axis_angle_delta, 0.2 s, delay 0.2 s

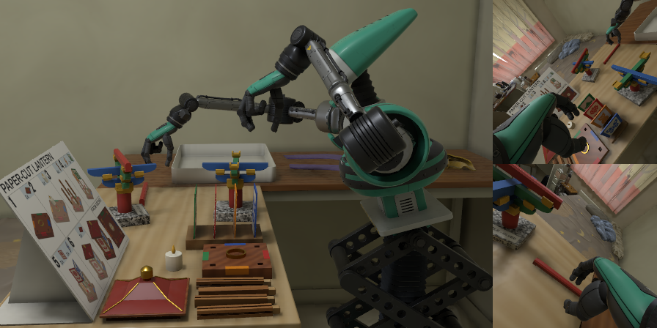R 713 -271 113, -1 0 -100, 98 18 -1, 36, tips 15 21 125, 24 72 126, 6 72 126, -10 40 66, -21 39 59. L 378 190 305, 1 0 -100, -97 23 -1, 40, tips 15 -19 125, 24 -74 125, 6 -74 125, -10 -40 66, -21 -39 60. Base. Camera 392 1473 498, 2 -98 -22, -100 -2 0

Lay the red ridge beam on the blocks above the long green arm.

right position: 5.0 1.0 -5.1; rotation: 0.04 -0.37 -0.93 2.5; gripper: 3.6; thumb: 0.0 0.0 0.0; ring: 0.0 0.0 0.0; little: 0.0 0.0 0.0
left position: -3.7 8.7 2.9; rotation: 0.05 0.08 -1.00 9.3; gripper: 4.0; thumb: 0.0 -0.1 0.0; ring: 0.0 0.0 -0.1; little: 0.0 0.0 0.0
base: 0.0 0.0 0.0
